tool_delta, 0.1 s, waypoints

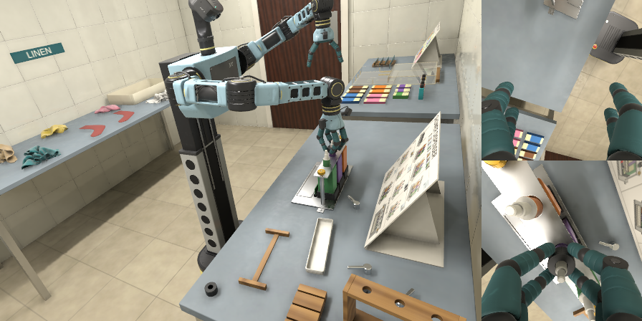R 250 521 1002, 0 100 0, 50 0 -87, 14, tips 19 -15 131, 19 15 131, -19 15 131, -19 -16 131. L 316 285 1353, 0 100 0, -99 0 15, 112, tips 19 66 131, 19 -67 131, -19 -66 131, -19 66 131. Base. Camera 686, -8 46 89, 99 17 0

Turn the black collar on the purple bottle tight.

R500501500500500544486t500508496i500486493m500485493r500514494 L500500500500500500499t500500500i500500500m500500500r500499500 B499500500
